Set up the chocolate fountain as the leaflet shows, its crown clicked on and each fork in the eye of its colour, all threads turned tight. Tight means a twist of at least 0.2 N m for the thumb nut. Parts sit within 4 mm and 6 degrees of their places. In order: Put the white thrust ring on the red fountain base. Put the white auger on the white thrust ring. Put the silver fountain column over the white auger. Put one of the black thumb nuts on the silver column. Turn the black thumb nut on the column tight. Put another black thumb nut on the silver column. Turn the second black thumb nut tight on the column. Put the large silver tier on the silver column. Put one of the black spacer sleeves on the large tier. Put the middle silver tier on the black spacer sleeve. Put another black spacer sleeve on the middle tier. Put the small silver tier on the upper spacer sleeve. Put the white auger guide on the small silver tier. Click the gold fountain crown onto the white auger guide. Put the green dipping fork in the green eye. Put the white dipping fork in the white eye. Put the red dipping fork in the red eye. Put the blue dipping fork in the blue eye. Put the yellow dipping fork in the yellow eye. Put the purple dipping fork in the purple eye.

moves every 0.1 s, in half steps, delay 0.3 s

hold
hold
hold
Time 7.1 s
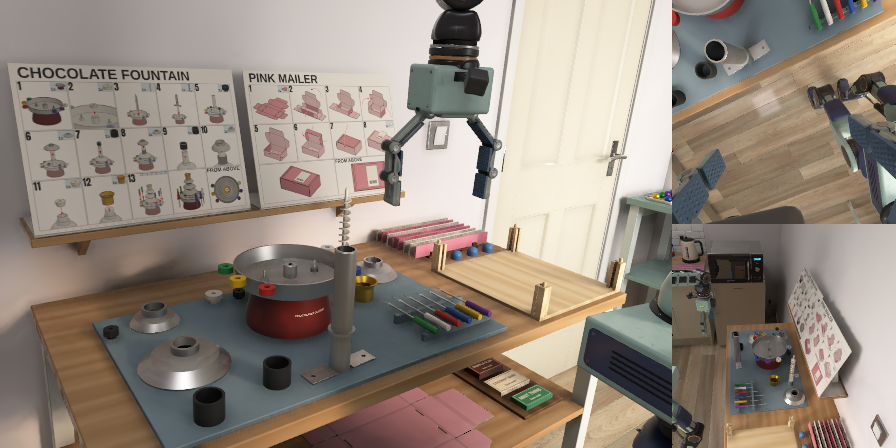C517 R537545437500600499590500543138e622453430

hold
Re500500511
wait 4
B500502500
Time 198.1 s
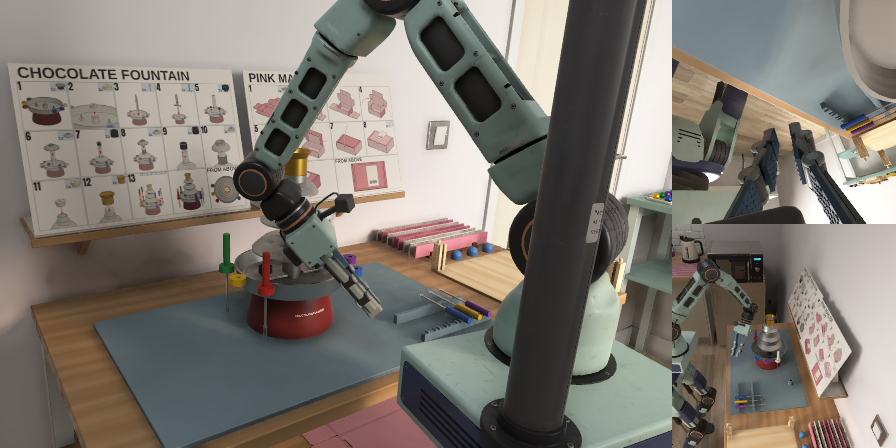C517 R521597464563578499500501600016e519475433

R593516570514548537500
R588514572516548536500
R580514571521548536500
R571514572524548533500
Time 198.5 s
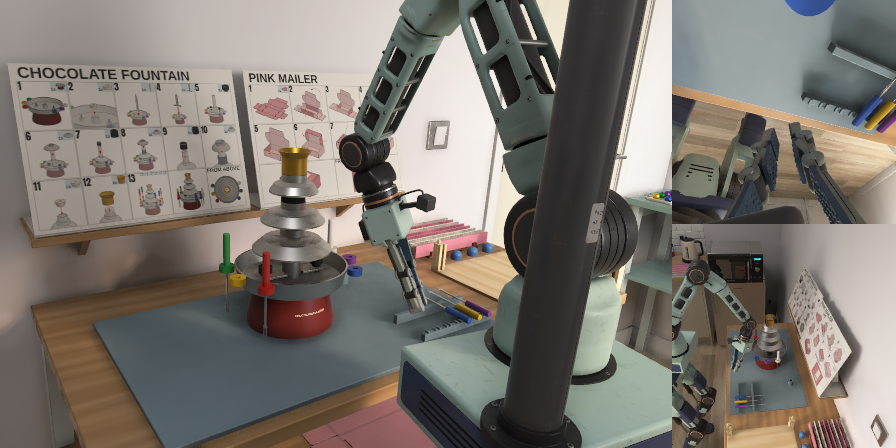C517 R545601479530594486540501592016e545465440

R563514571525546529500
R554514567527542525500
R537508550521530517500
R520506531515520510500
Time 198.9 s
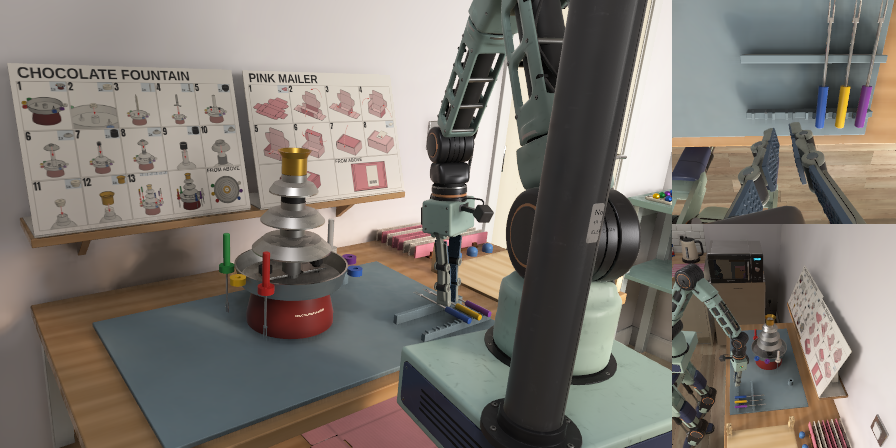C517 R559604493505600494567501574016e558465442

R507506515509512505500
R501506503
R499504497502502501500
hold
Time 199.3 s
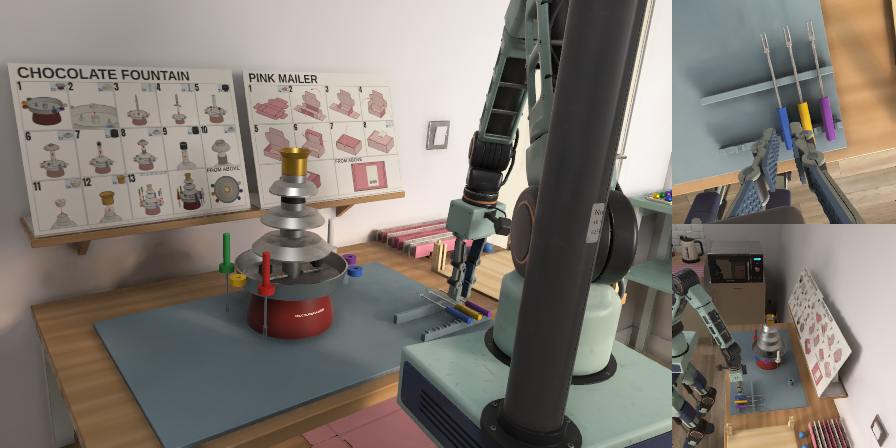C517 R566606503493599509582500558016e568465445

hold
hold
R498512499
R497526501500498500500
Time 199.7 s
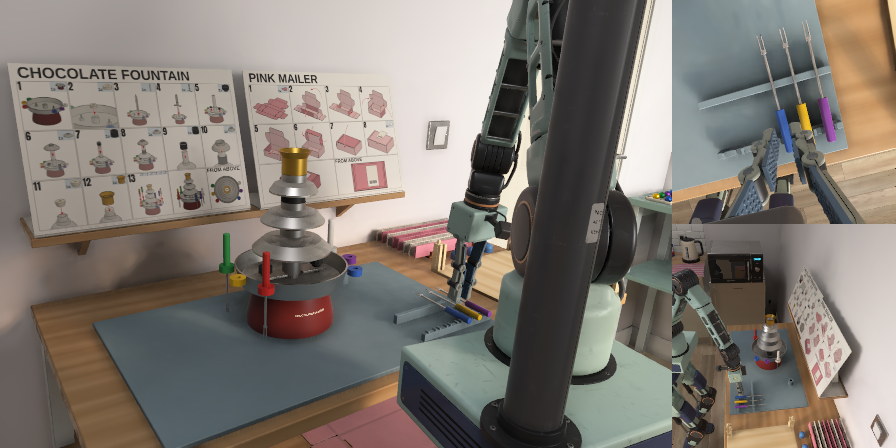C517 R566607502493599510582500557016e569465444

R497534503
R498536506
R499528504
R499520502
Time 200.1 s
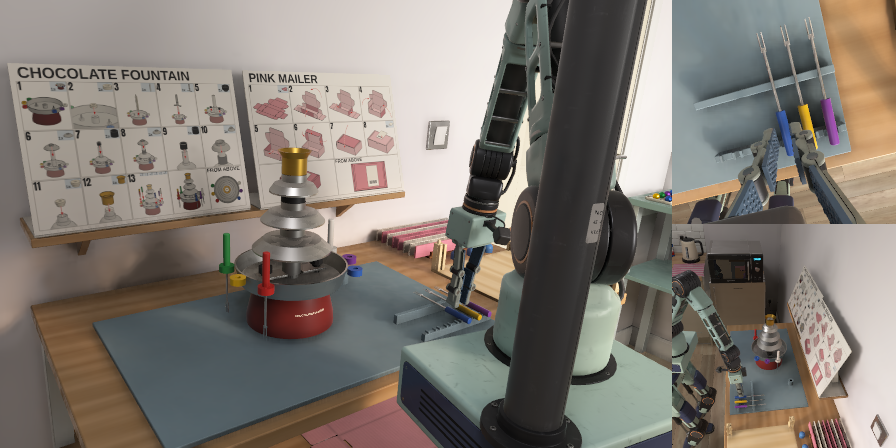C517 R566610502493599509582500558016e569467447

R500512500
R500506500
R500504500
R500502500500500500483
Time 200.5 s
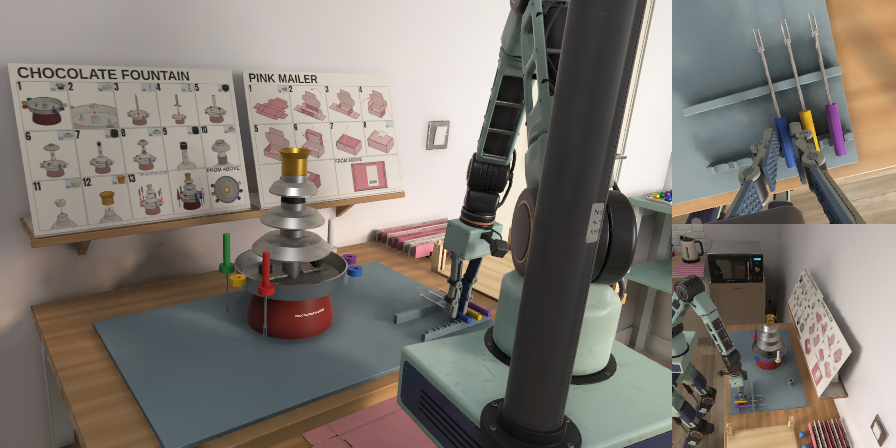C517 R565616503493599509582500558016e569470452

hold
hold
hold
hold
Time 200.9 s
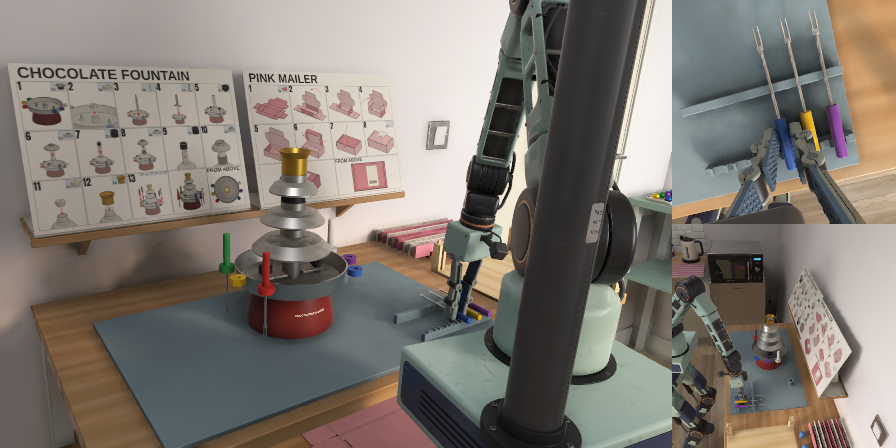C517 R565617503493599509582500558013e570471452

hold
hold
hold
R500482500
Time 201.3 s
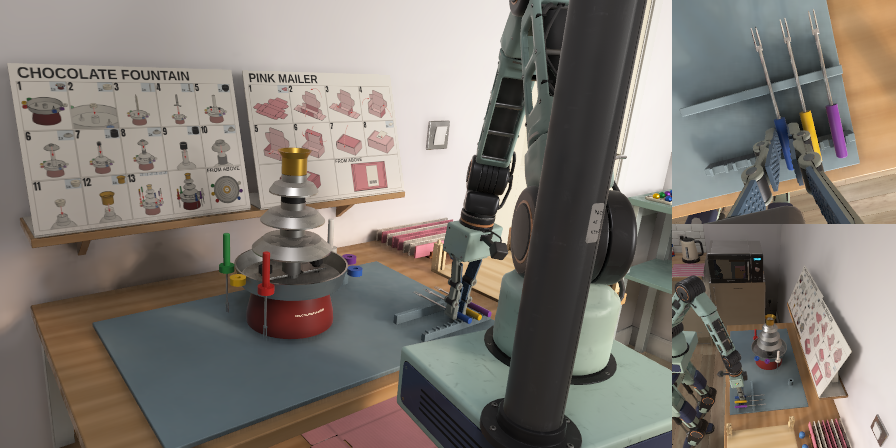C517 R565616503493599509582500558011e570471452

R497462501498502499500
R485450507489514494500
R472448513479526488500
R459462517468538483500
R454478515462546481500
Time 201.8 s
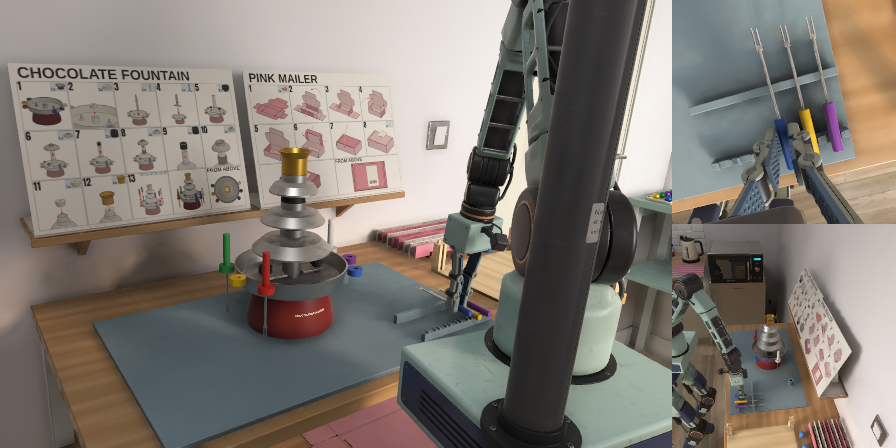C517 R564610504495600507584501554011e566468448

R452480509457548484500
R452472503457548490500
R452460497457550494500
R454452491456550498500
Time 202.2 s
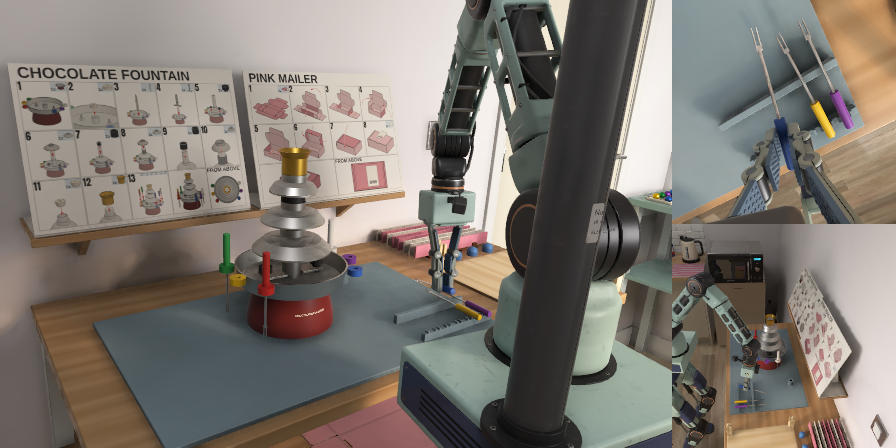C517 R555603507505598480597501526011e552475456

R456446487454548502500
R456440486454550508500
R455436483456550513500
R456434481458550516500
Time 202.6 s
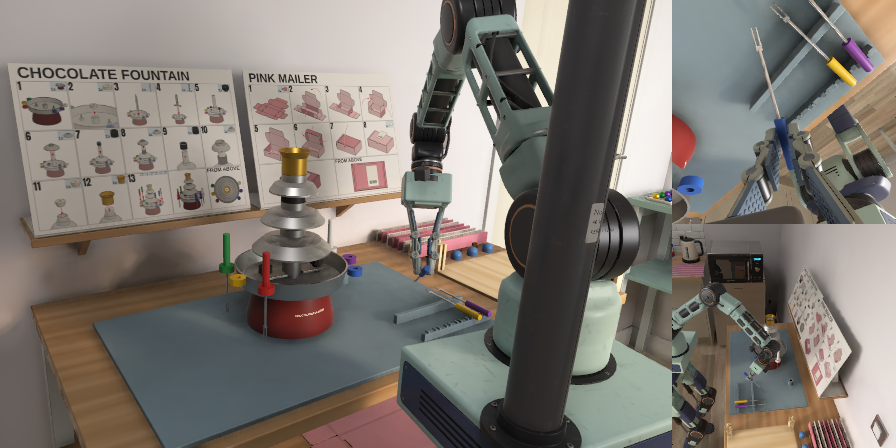C517 R546594506497588453600500494011e549483463

R455432483458550520500
R453432484459550523500
R453430484462550528500
R453430484463550531500
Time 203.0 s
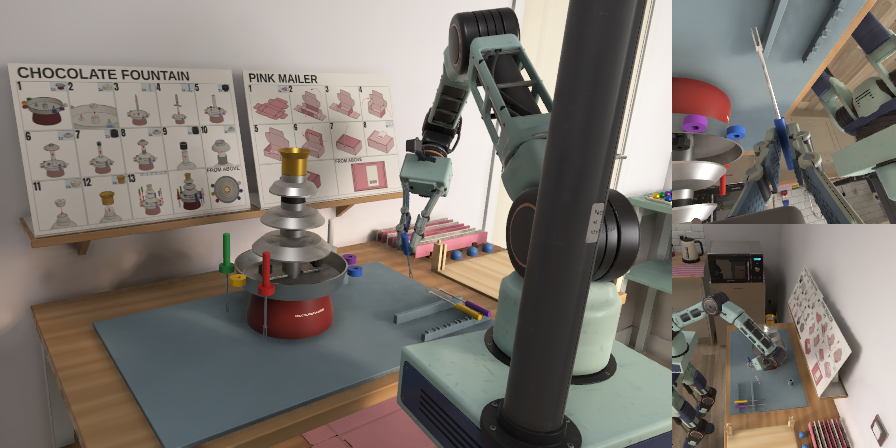C517 R535578502465566433589501454011e556491471

R451430488468550533500e553476484
R450434490472548534500e562470477
R454454491476544534500e559476480
R460480493480538529500e540488490
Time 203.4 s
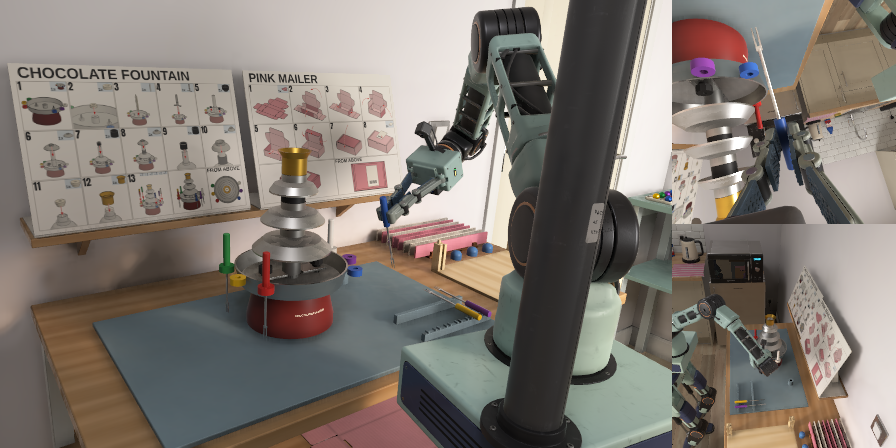C517 R525563499430537439566501425011e565488469

R474506496488524519500
R490524498496512509500
R496524500
R500516500
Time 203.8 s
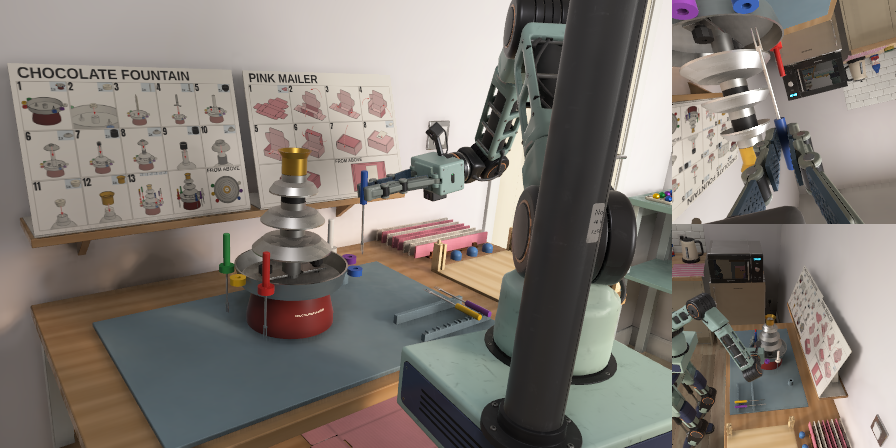C517 R517557497411514456545501410011e573484467

hold
R500504500
hold
hold
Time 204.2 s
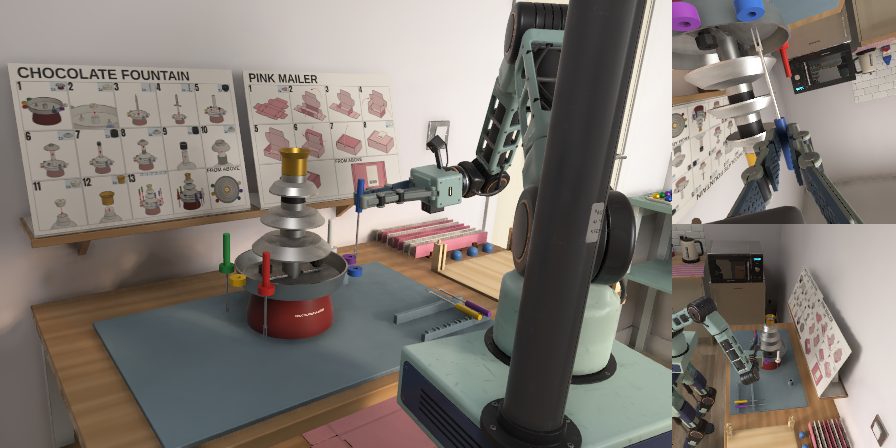C517 R516561497410512458542501409011e574487469

hold
R500506500498500499500
R499514502
R499516502498500499500
R500514500
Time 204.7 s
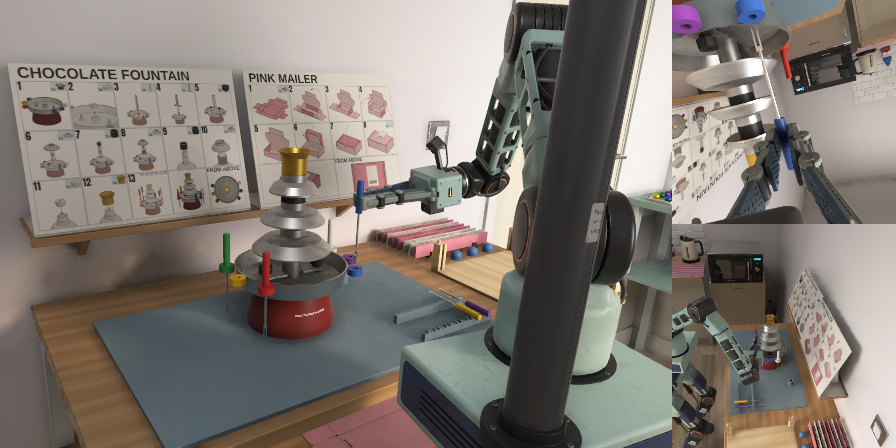C517 R516562497410512458542501409011e574487469

R498514499
R500516500
R500530500
R500548500
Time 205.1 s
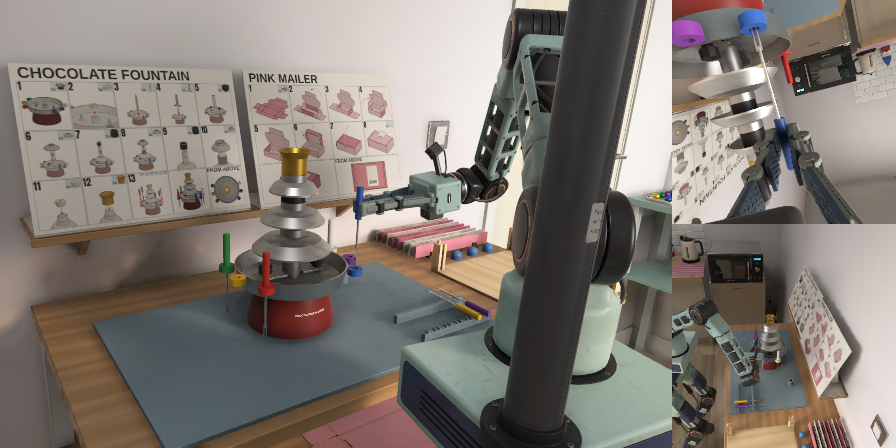C517 R516566498410512458542500409011e574489470

R500562500
R500568500
R500566500
R500558500
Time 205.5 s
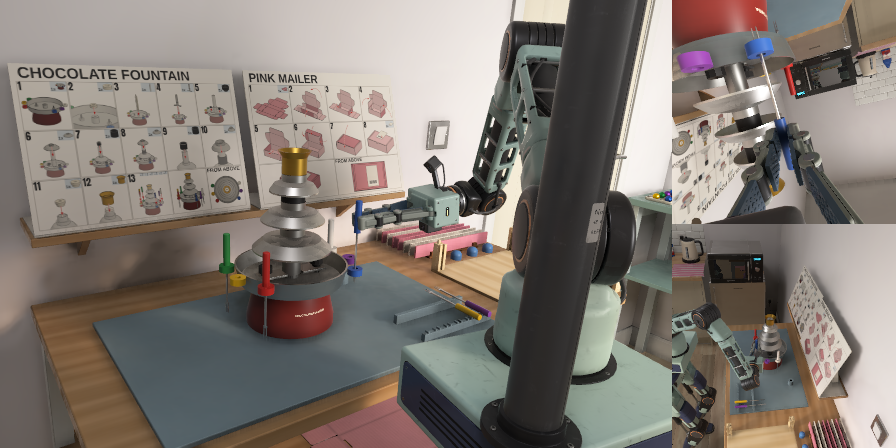C517 R516575497410512458542500409011e575496475

R500542500
R500524500
R500512500
R500508500
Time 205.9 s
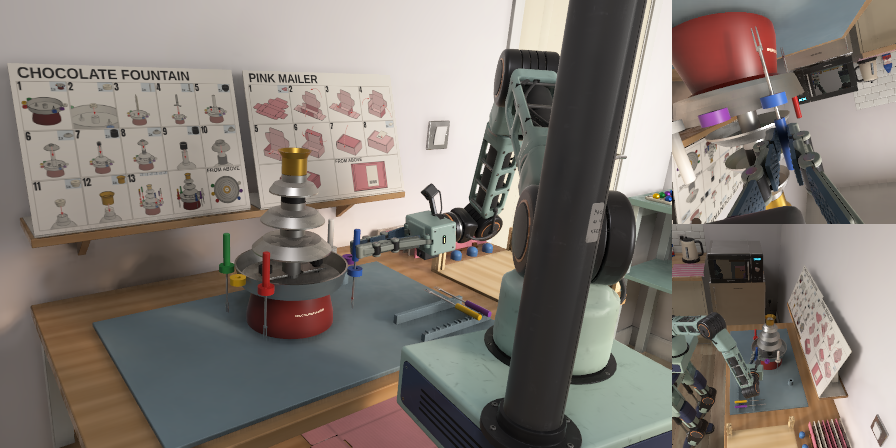C517 R516587497410511458542500409011e576505479

R500506500
R500504500500500500510
hold
hold
